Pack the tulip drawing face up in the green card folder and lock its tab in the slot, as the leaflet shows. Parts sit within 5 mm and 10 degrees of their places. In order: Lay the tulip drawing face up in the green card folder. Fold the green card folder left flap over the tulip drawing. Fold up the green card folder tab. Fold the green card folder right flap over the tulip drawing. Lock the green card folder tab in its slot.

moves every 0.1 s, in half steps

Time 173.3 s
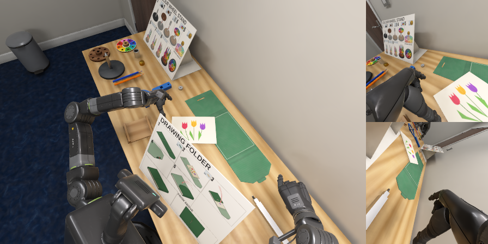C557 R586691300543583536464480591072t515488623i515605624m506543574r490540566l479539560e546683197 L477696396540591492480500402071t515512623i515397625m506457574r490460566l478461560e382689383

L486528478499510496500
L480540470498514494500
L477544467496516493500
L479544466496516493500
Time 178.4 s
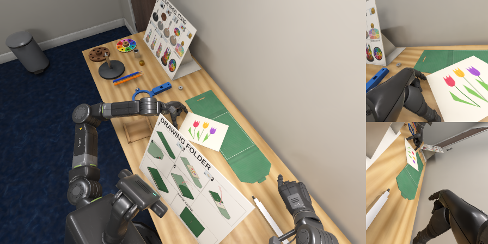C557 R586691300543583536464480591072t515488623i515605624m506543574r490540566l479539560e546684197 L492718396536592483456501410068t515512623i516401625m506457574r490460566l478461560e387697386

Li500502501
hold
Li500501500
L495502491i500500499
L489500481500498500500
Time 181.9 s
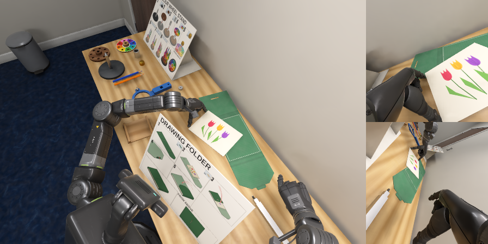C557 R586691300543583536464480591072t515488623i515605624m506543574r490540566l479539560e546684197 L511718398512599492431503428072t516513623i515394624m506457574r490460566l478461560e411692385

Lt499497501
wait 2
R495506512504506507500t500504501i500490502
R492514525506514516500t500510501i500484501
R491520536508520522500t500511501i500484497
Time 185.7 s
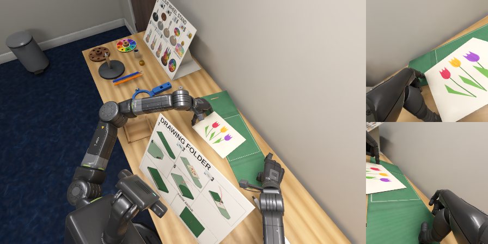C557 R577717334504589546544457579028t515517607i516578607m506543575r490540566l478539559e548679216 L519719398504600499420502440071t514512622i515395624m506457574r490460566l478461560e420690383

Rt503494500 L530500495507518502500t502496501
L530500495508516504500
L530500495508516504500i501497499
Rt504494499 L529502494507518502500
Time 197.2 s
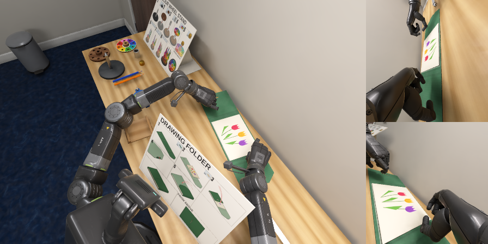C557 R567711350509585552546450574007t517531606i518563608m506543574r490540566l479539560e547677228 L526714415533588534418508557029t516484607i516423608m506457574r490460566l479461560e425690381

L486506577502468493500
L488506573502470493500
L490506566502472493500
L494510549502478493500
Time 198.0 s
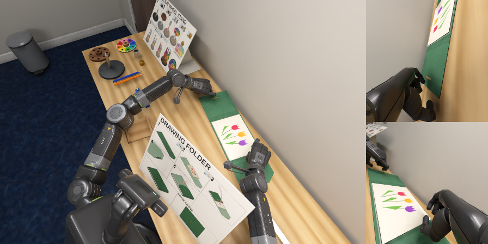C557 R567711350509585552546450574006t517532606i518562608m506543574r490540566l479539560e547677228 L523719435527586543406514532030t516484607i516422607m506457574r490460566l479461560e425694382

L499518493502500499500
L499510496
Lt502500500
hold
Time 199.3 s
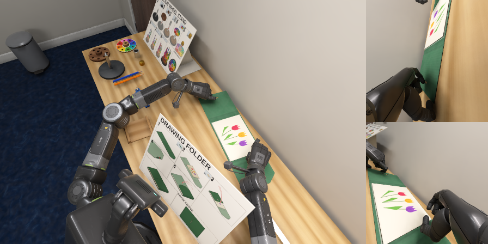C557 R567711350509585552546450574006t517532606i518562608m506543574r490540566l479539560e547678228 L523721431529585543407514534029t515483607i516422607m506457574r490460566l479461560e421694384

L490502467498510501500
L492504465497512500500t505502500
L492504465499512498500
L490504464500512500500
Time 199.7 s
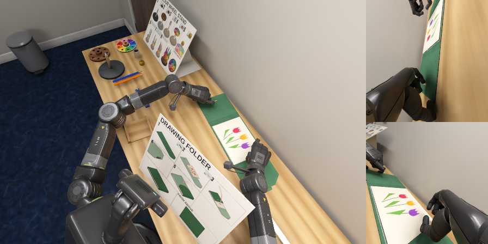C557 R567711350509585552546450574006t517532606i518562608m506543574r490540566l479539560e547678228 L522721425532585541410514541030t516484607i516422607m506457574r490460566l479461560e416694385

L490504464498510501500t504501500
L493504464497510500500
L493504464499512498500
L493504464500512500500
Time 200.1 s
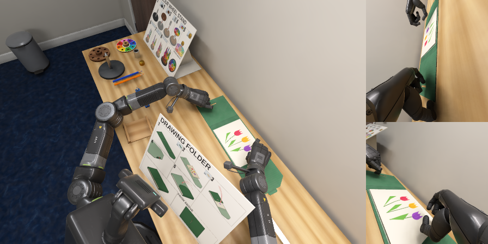C557 R567711350509585552546450574006t517532606i518562608m506543574r490540566l479539560e547678228 L520721417535585538414514549030t517484607i516422607m506457574r490460566l479461560e412695385

L493506464498512501500
L494504465497510500500
L495504470499510498500
L496506480
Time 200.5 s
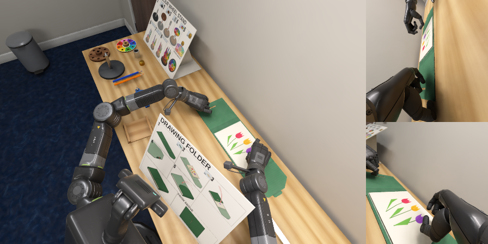C557 R567711350509585552546450574006t517532606i518562608m506543574r490540566l479539560e547678228 L519720412538585536417514554030t517484607i516422607m506457574r490460566l479461560e410695386

Lt503500499
L499506496498500501500
hold
Lt503501500
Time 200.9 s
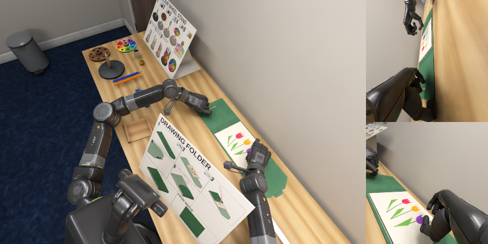C557 R567711350509585552546450574006t517532606i518562608m506543574r490540566l479539560e547678228 L519721411538586536417514555030t516484607i516422607m506457574r490460566l479461560e410696386

R496496498504498499500 L501500504500500503500
R492494496509494498500 L503496519502500506500
R493504495509492498500 L512494527t501501500e536492493
R496518495 L523494527
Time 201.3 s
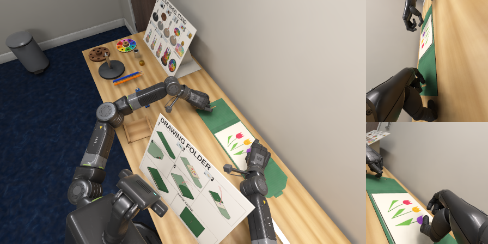C557 R566712350508583556542446573006t517532606i518562608m506543574r490540566l479539560e548680226 L521720415535586536417511555030t519484607i516422607m506457574r490460566l479461560e413695385

R496526498 L527500519t498500500
R499528498 L520510512t498500500
R499528498 L510510505t498500500
R499528498 Lt499500500
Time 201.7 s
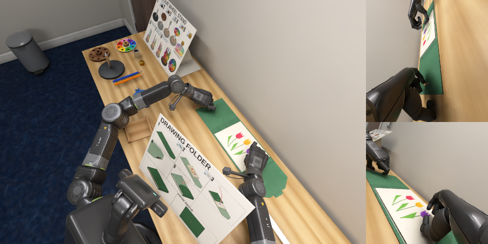C557 R566716350508582556542446573006t517532606i518562608m506543574r490540566l479539560e550685226 L524721418535586536417511555030t516484607i516422607m506457574r490460566l479461560e419695384

R500522500
Rt500498501
hold
Rt499495503
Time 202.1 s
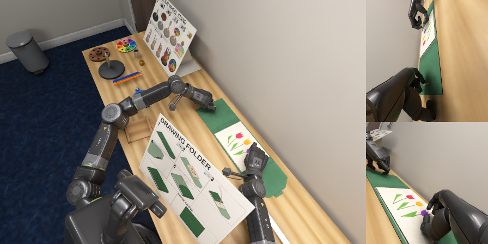C557 R566717349508583556542447573003t518535605i518562608m506543574r490540566l479539560e550685226 L524721418535586537417511555030t516484607i516422607m506457574r490460566l479461560e420695384

hold
Rt499494503 L502506499
Rt499493503 L505504493
L509504489
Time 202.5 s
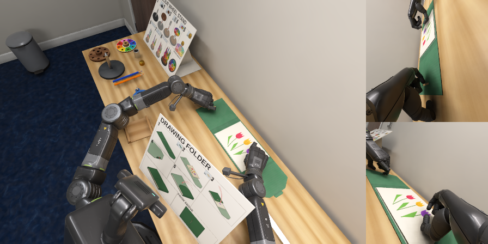C557 R566717350507583556542447573004t517534605i518562608m506543574r490540566l479539560e550684226 L524721417535586537417511555030t515484607i516422607m506457574r490460566l479461560e420695384

Rt500493503 L511504485t501501500
R501520502t500493503 L508504485
Rt500492503 L507502484t503501500
L507502486
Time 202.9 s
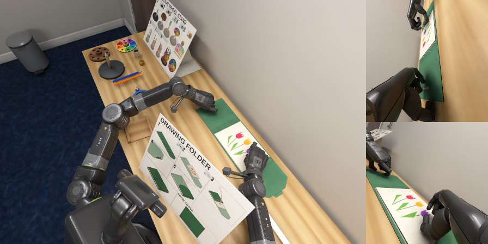C557 R566717350507583556542447573004t518534606i518562608m506543574r490540566l479539560e550684226 L526721415535586537417511555030t514484607i516422607m506457574r490460566l479461560e421695384

Rt499491503 L505502490
L502500493t504501500
L502492496t504500500
Rt500491502 L500480497500500500500t505500500
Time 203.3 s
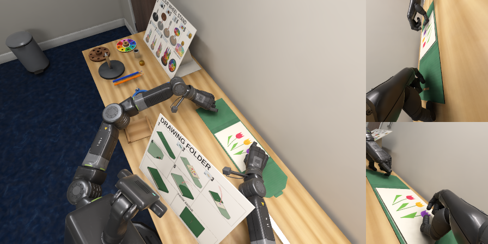C557 R566716350507583556542447573005t517533606i518562608m506543574r490540566l479539560e550684226 L526721415535586537417511555031t515485607i516422607m506457574r490460566l479461560e421695384

Rt500491502 L500468494
Rt500490503 L501458492
Rt500490503 L504456489e511476491
L507454486t501499499
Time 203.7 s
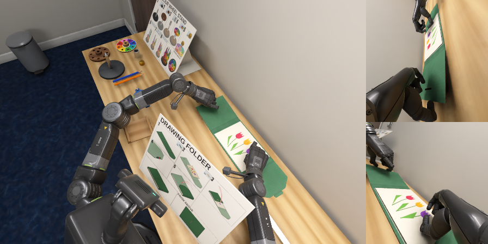C557 R566716350508583555542447574005t518533606i518562608m506543574r490540566l479539560e549684226 L526714414535586537417511555031t517485608i516422607m506457574r490460566l479461560e422692383

Rt500490502 L507454484t501498499
Rt500490502 L509458479
Rt500490501 L510456478497500497500t501498499
Rt500490501 L512456474495500494500
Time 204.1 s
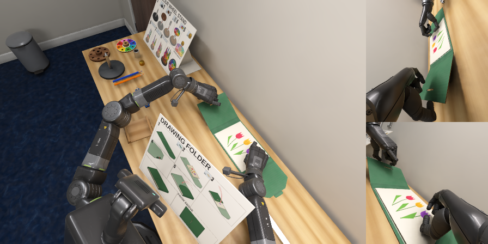C557 R566716350508583556542447573006t517532605i518562608m506543574r490540566l479539560e549684226 L528706412536586536417511555031t516485607i516422607m506457574r490460566l479461560e424687381

L515452469493500488500t501498499
Rt501490502 L519450463489500483500
L520452459486500478500e488498502
L522454455482500473500t502498499
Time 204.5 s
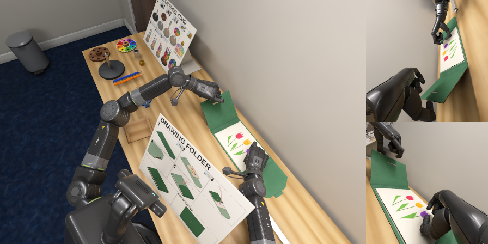C557 R566716350508583556542447573006t517532603i518562608m506543574r490540566l479539560e549684226 L531695406547583530419527553030t515484607i516422607m506457574r490460566l479461560e423686381

L523458452481502471500t503498499
L524464448481502471500
Rt501490503 L526472447481500471500
Rt501490503 L529478444481500474500
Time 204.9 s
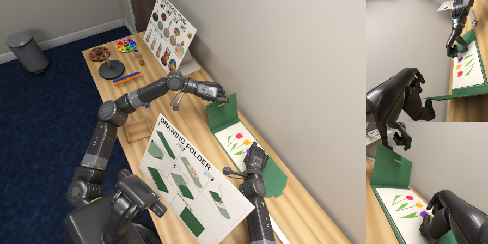C557 R566716350508583556542447573005t518532603i518562608m506543574r490540566l479539560e549684226 L536686396563575519427548548027t515481606i516422607m506457574r490460566l479461560e420688382

L530486446485500479500t504502500
Rt501490503 L529496447491500486500e503504500
L524510457497502497500t504504501e507494496
L518516469501502502500t502504501e510496497
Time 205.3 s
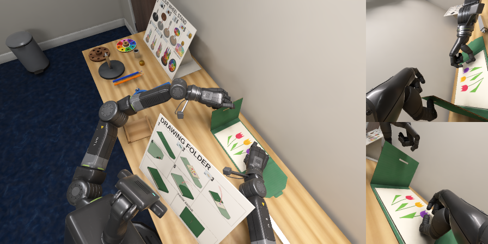C557 R566716350507583556542447573006t519532603i518562608m506543574r490540566l479539560e549684226 L541686386567572515431555546029t519483607i516422607m506457574r490460566l479461560e420689382

L507506484501500502500t499503500
hold
L499496498t498501500
hold
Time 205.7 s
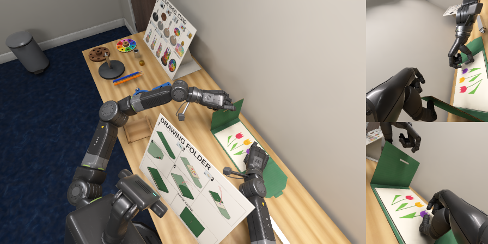C557 R566716350508583556542447573006t519532603i518562608m506543574r490540566l479539560e549684226 L542686385567573516430555546031t517485607i516422607m506457574r490460566l479461560e420688382

Rt500490503 Lt499500500
hold
Lt499499499
hold
hold
Rt500490503
hold
hold
Rt499490503
hold
hold
hold
Lt500501500
hold
hold
hold
hold
Lt501500500
Rt500490503
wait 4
Lt500499500
hold
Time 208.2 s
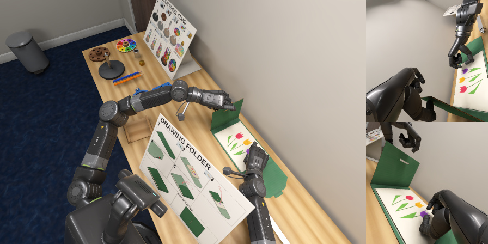C557 R566716350507583556542447573006t518532604i518562608m506543574r490540566l479539560e549684226 L542686385567573516430555546030t516484607i516422607m506457574r490460566l479461560e420688382

Rt501490503
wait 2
L499500498501502502500t500499499i500502500
L497504500i500505500
L497506500501502502500
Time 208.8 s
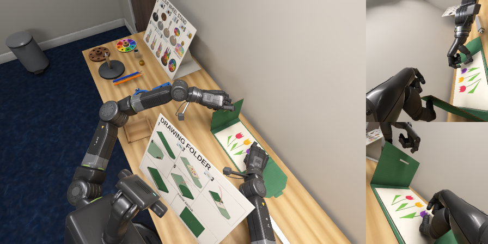C557 R566716350507583556542447573006t519532604i518562608m506543574r490540566l479539560e549684226 L541687385567573515430554547027t516483606i516425607m506457574r490460566l479461560e420688382

L494506500501504502500i500505500
L494504500503504503500i500505500
L496506501i500505500
L497504500501502502500i500505500
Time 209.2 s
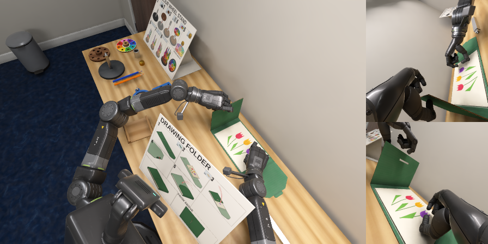C557 R566716350507583556542447573006t519532604i518562608m506543574r490540566l479539560e549684226 L540688385566574515431552549024t516482606i517431608m506457574r490460566l479461560e420689383

L496506498500504503500i500505500
L494504500501504504500i500505500
L496504498503504503500i500505500
L497504500i500505500
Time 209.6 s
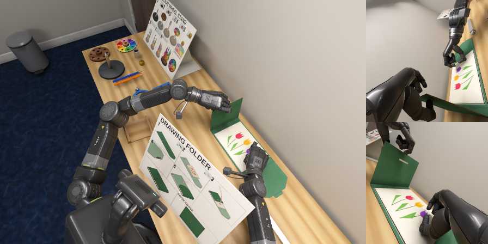C557 R566716350507583556542447573006t519532604i518562608m506543574r490540566l479539560e549684226 L540689385565575514431550552021t516482606i518436608m506457574r490460566l479461560e420690383

L497506500501504502500i500505500
L496506501503504503500i500505500
L494506500i500505500
L494506500501502502500i500505500
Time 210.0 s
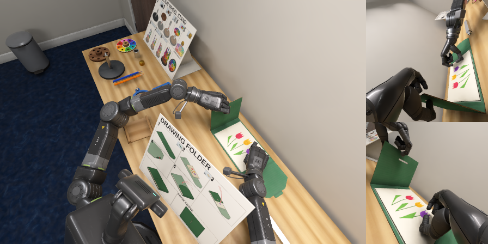C557 R566716350507583556542447573006t519532604i518562608m506543574r490540566l479539560e549684226 L539690385564575514431549554018t516482606i518442608m506457574r490460566l479461560e420690383

L494506500501504502500i501505500
L497504500503504503500i501505500
L497504500t500499500i500501499
L499502498501502502500t500496500i500502498m500500499r500500499l500500499
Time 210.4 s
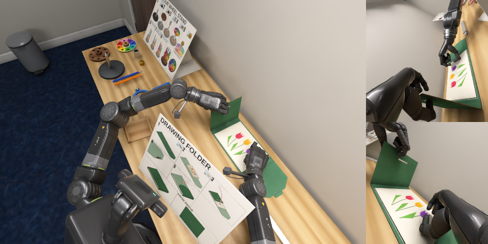C557 R566716350507583556542447573006t519532604i518562608m506543574r490540566l479539560e549684226 L538692386563576513432547556016t516482606i519447608m506457574r490460566l479461560e420691383

Lt501493499i501504496m500500497r500500497l501500497
Lt501491498i501507496
Li501505497m500500497r500500497l501499497
Lt501491497i501506498m500500497r500500497l501500497
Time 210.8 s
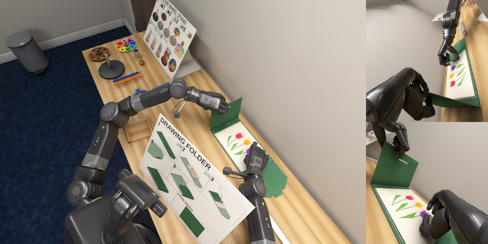C557 R566716350508583556542447573006t519532604i518562608m506543574r490540566l479539560e549684226 L537692386563576513432546557008t516476607i520453604m506455573r490460563l479461556e420691383

Rt501490502 Lr500500497
Li500503500m500500497r500500497l500500498
Lm500500497r500500497l500500498
Ll500500498
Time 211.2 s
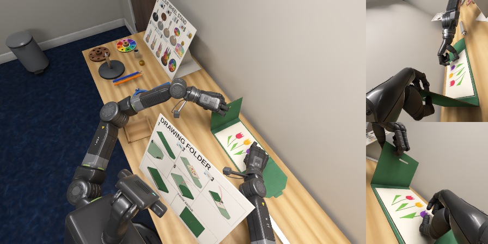C557 R566716350507583556542447573006t518532603i518562608m506543574r490540566l479539560e549684226 L537692386563577514432546557005t516474608i521456603m506452572r490460559l479461554e420691383

Lm500500497r500499498l500499498
Li500499500r500499498
Lm500500497l500499499
Lr499499499l500499499
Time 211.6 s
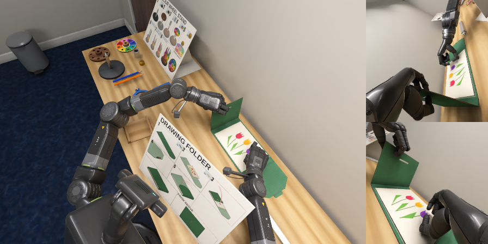C557 R566716350507583556542447573006t519532603i518562608m506543574r490540566l479539560e549684226 L537692386563577514432546557005t516473607i521455603m506450571r490459557l479460552e420691383

Li500501500m500501497l500499499
Li500501500m500501497r500499499l500499499
Lr500498499
L508498488
L515498474497500500500
L520500465498500501500
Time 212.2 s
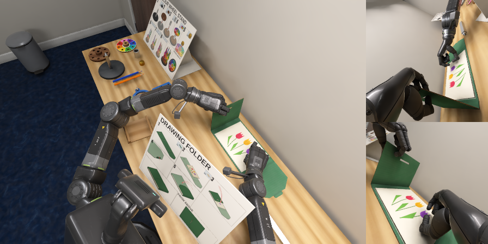C557 R566716350508583556542447573006t519532603i518562608m506543574r490540566l479539560e549684226 L538692384563577514432545557006t515473607i521456603m506449571r490457556l478459551e421690383

L522502463
L522504463500500500500e518486493
L521504466501500502500i500502498e516486491
L520502468503500503500t502497497m500502499
